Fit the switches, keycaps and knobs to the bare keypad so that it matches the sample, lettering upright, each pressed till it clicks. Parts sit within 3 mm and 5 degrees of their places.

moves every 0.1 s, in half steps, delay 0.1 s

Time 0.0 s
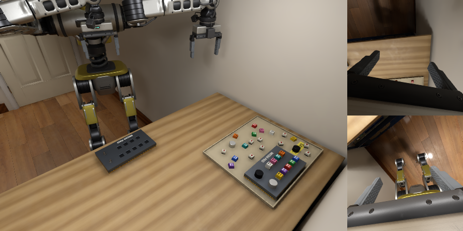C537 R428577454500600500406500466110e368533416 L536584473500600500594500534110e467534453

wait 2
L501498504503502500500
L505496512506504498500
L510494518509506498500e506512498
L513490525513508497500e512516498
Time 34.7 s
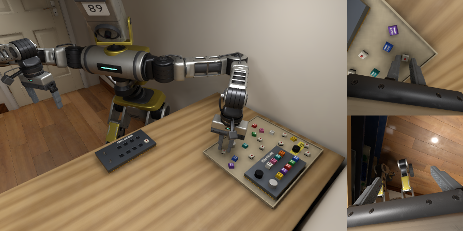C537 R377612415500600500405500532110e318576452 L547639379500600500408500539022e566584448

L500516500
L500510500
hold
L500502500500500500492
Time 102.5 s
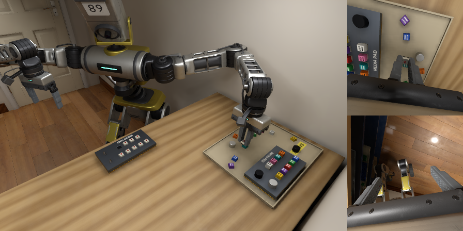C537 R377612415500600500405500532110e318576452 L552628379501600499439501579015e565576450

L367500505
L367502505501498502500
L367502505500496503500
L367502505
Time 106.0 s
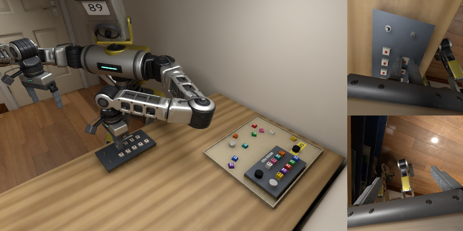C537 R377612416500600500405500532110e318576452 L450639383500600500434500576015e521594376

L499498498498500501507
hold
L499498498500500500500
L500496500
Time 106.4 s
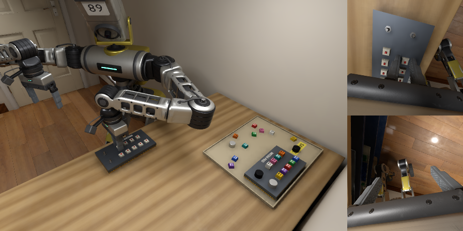C537 R377612415500600500405500532110e318576452 L450639383500600500435500576022e521594376

L506482501
L518470500
L549476503
L582488505500498500503
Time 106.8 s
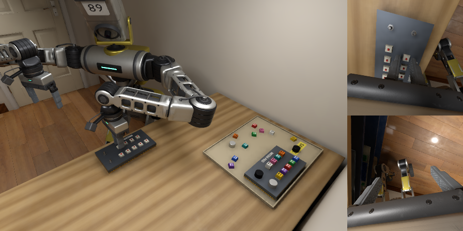C537 R377612415500600500405500532110e318576452 L453634383500600500435500576022e526591378

L610496508
L624500509
L630502510
L631502509
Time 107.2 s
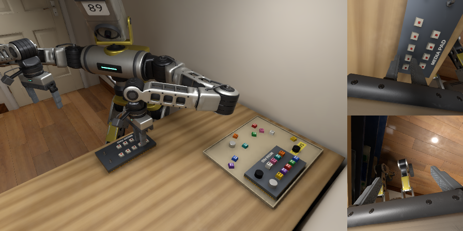C537 R377612415500600500405500532110e318576452 L478633385499600499434500575025e552589400

L630500510502498499500
L631500512e560476655
L629500516e539480654
L629500521500498500500e517486647
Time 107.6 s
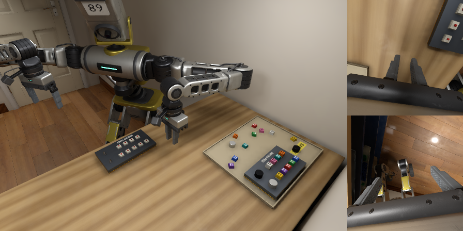C537 R377612415500600500405500532110e318576452 L507634387499600500433500574025e565584435

L628500527
L626500534499498498500
L622500542e479494613
L622500548e474502594
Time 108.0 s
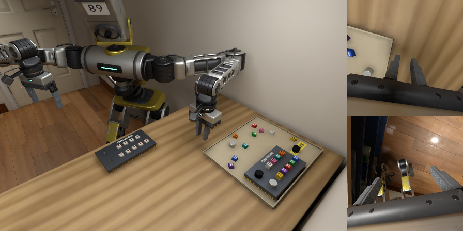C537 R377612415500600500405500532110e318577452 L538633395499600499432500573025e563582464

L621502550e472502582
L620502552502498499500e474500566
L620500552e478502546
L620500552e482502535
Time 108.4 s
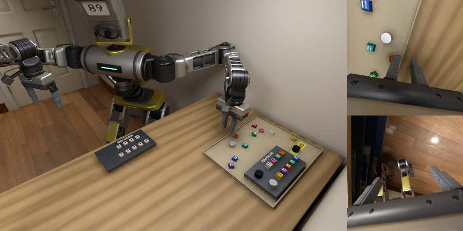C537 R377612415500600500405500532110e318576452 L565634407499600500431499573025e557582479

L612500548e488500523
L598500541500498497500e495502509
L568504527
L537510514
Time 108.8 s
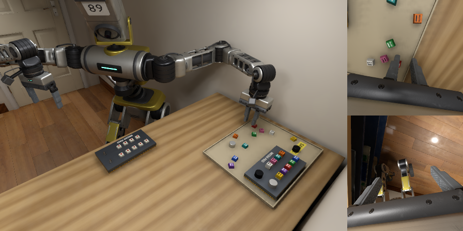C537 R377612415500600500405500532110e318576452 L586634416499600500430500572025e556583482

L515510503
L504510499500500500500
hold
hold
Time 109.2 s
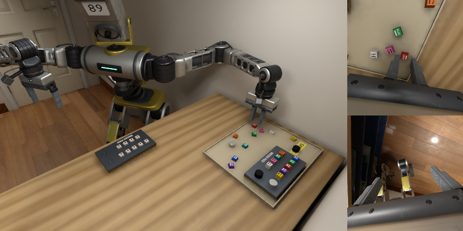C537 R377612415500600500405500532110e318576452 L588636417500600500430500572025e556583482

hold
hold
L502504499
L502510499
L502516499
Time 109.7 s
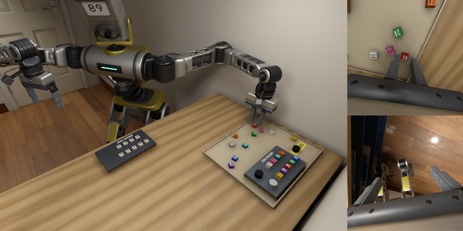C537 R377612415500600500405500532110e318576452 L588637417500600500430500572025e556584481

L500518500
L500520500
L500520500500500500493
L500514500
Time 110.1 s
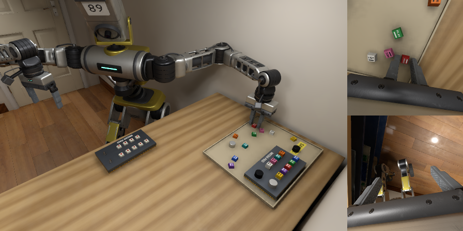C537 R377612415500600500405500532110e318576452 L588641417500600500430500572018e556585481

L500508500
L500506500500500500497
L500506500500500500491
L500506500500500500491
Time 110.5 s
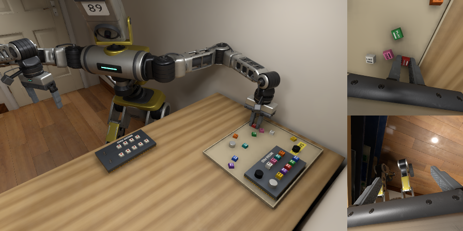C537 R377612415500600500405500532110e318576452 L588642417500600500431500572017e556585481

L500506500500500500492
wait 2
L500504500
L500498500
L497482500
L489464496e500496500
L463460484
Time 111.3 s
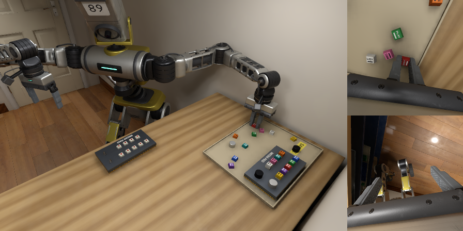C537 R377612415500600500405500532110e318576452 L588639417500600500430500572017e556584482

L436468470500502500500
L408482457
L387494448
L382500444501502502500e520498461
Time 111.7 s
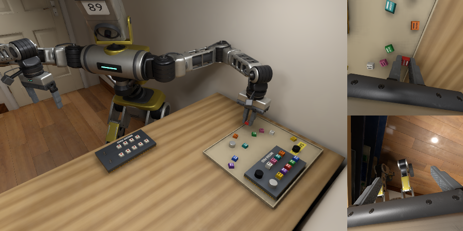C537 R377612415500600500405500532110e318576452 L568633407501600500431501573017e557582479

L382500444e525504446
L380500446e528504433
L380500448498502501500e527502419
L380500454
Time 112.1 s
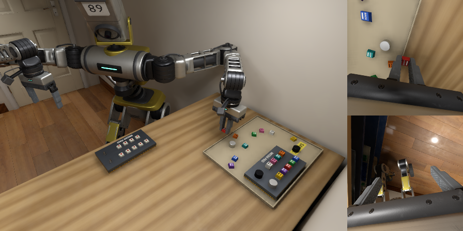C537 R377612415500600500405500532110e318576452 L545633397501600500432500573017e563582464

L376500459
L374500466
L372500473498502501500
L371500479
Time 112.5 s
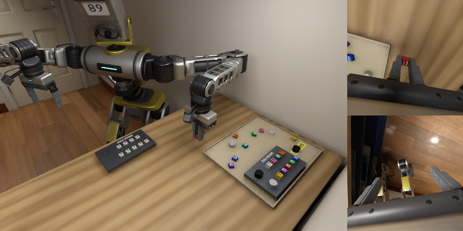C537 R377612415500600500405500532110e318576452 L513633388501600500433501574017e566583437

L371500482501502502500
L370502483
L371500484e421524347
L375500486
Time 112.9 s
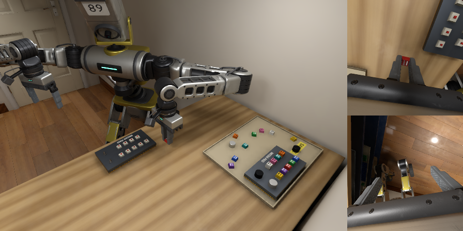C537 R377612415500600500405500532110e318576452 L488633384500600500434500575017e553589403

L383500487498502501500
L414500493
L447500495
L476500496
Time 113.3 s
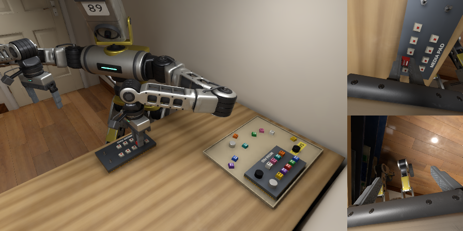C537 R377612415500600500405500532110e318576452 L466633382500600500435500576017e536591385

hold
hold
hold
L500508500
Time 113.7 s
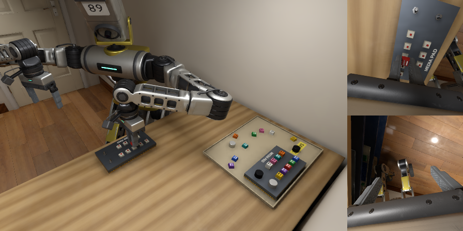C537 R377612415500600500405500532110e318576452 L465633382500600500434500576017e536591384

L500516500
L500516500
L499512498
L500510500
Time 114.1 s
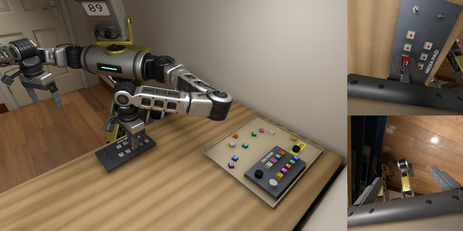C537 R377612415500600500405500532110e318576452 L464636382500600500435500576017e536593384

L500510500
L500510500
L500514500
L500514500
